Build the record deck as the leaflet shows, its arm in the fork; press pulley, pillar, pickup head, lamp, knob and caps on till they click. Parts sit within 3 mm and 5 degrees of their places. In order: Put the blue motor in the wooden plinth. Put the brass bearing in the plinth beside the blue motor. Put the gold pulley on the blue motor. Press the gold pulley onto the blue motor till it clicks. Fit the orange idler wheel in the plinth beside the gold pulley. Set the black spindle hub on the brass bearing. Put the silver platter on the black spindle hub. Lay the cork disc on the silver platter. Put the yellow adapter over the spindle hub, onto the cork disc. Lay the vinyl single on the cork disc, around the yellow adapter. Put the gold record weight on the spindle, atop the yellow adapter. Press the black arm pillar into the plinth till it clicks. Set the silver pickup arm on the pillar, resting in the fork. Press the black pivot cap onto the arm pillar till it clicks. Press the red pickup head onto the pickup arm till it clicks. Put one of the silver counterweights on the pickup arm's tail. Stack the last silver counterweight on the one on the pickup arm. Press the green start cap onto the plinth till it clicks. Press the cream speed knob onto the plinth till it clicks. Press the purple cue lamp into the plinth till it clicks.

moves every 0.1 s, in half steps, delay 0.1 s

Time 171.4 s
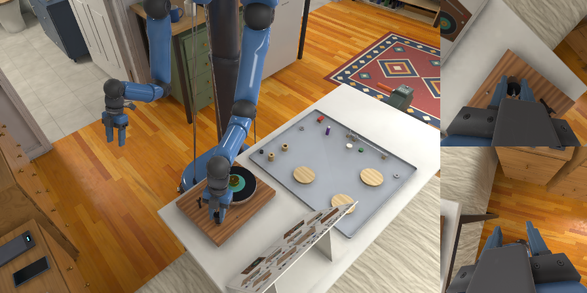C548 R378735473483592465410500543050e416726553 L482758394492597476406500533027e511710484

L500516503
L500512503
L500510503
L502510504
L500508503
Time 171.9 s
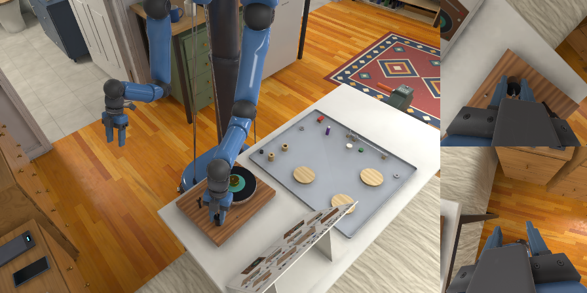C548 R378736473483592465410500543050e416726553 L482762394492597476406500533027e511710484

hold
hold
hold
L500502503
L500506503
L500508503
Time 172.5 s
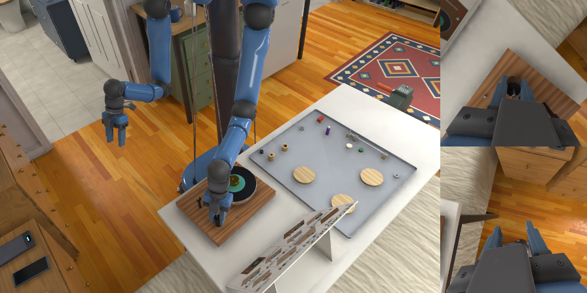C548 R378735473483592465410500543050e416726553 L482763394492597477406500533027e511710484

L500508503
L500514503
L500518503
L500522503
L500526503
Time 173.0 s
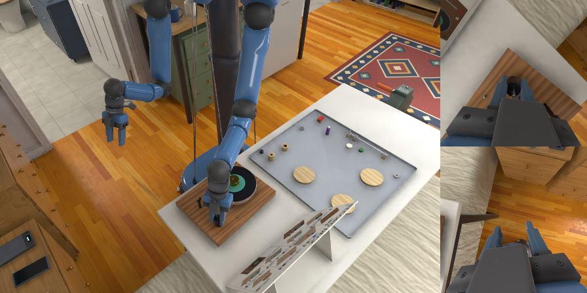C548 R378735473483592465410500543050e416726553 L482764395492597476406500533027e511710484

L500530503
L502534504
L502536504
L502538504
L500536503
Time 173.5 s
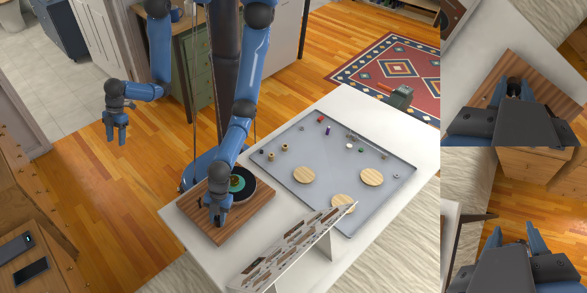C548 R378735474483592465410500543050e416726553 L482765394491597475406500533028e511710484

L501504496500500500500
hold
hold
hold
hold
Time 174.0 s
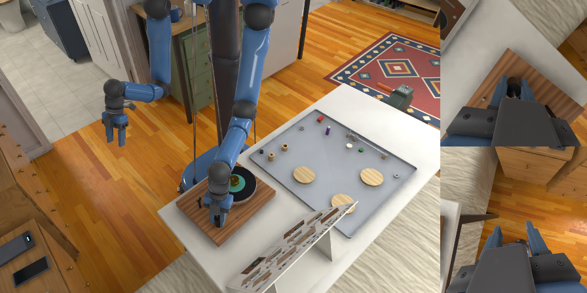C548 R378735473483592465410500543050e416726553 L482766394491597476406500533027e511711485

hold
L500502497500500500500
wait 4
L501502498500500500510
hold
hold
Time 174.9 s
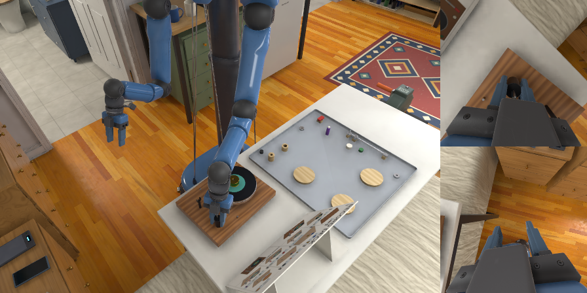C548 R378735473483592465410500543050e416726553 L482766394491597476406500533027e511711485

hold
hold
hold
L498488499
L500470497
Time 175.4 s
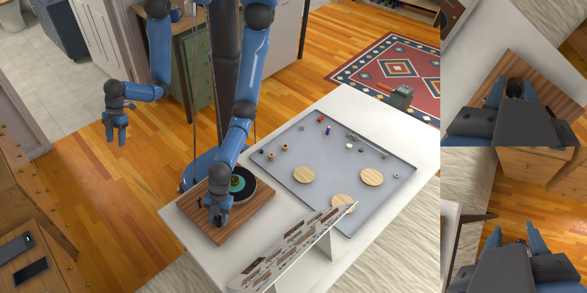C548 R378735473483592465410500543050e416726553 L482766394491597476406500533037e511711485

L501446498
L503422502
L520414514500496500500
L546424532503490500500
L569450551506486499500
